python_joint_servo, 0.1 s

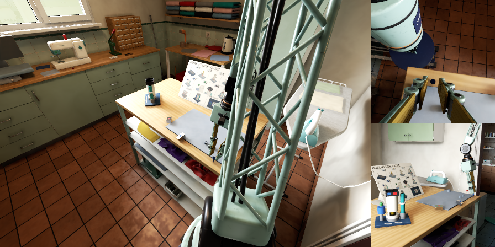R joints 61 20 143 14 31 -163, 249 -304 65, 0 25 -97, 100 0 0, 28. Torso joints 82. Camera 37 147 642, 52 -57 -64, -74 -67 0
arm.servo_j([1.057, 0.341, 2.492, 0.238, 0.540, -2.842])
arm.gripper.move(0.028)
torso.move(0.082)

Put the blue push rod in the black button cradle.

arm.servo_j([1.055, 0.357, 2.507, 0.254, 0.505, -2.858])
